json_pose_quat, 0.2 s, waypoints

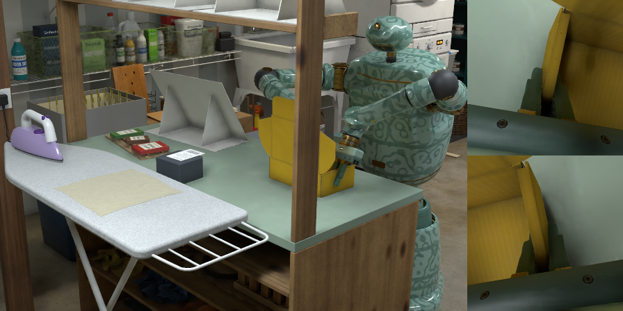R 571 -102 849, 44 -2 -90, -4 -100 0, 9. L 576 133 860, 45 -1 -89, -4 -100 0, 9. Base. Camera 2170 1443 1614, -63 -71 -31, -75 66 0
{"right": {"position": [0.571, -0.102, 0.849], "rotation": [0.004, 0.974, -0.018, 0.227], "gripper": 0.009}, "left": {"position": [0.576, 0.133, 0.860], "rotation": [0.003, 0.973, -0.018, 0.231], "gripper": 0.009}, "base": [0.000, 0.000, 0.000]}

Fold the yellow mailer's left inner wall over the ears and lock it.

{"right": {"position": [0.573, -0.104, 0.846], "rotation": [0.010, 0.972, -0.016, 0.233], "gripper": 0.000}, "left": {"position": [0.577, 0.140, 0.837], "rotation": [-0.032, 0.973, -0.023, 0.229], "gripper": 0.008}}
